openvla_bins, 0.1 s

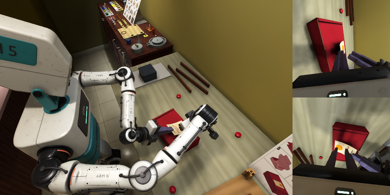R 198 149 826, -8 33 94, -87 44 -23, 30. L 126 170 844, 79 1 61, 38 -79 -47, 0. Base. Camera 874, -11 -67 -74

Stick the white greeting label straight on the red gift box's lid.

126 130 140 128 128 128 54 128 133 133 128 128 128 1 128 128 128
